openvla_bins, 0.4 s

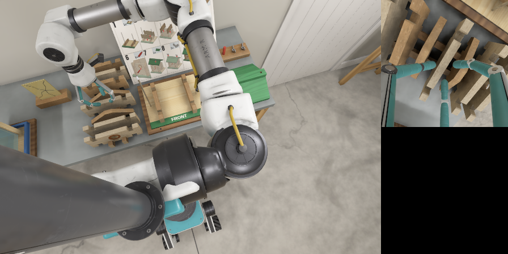R -346 -111 792, 3 37 93, 29 89 -36, 39, tips 0 -26 199, 22 13 200, -22 13 200. Base. Camera 792, -3 -36 -93

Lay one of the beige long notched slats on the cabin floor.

129 133 141 128 128 128 57 128 128 128 128 128 128 128 128 128 128 128 128
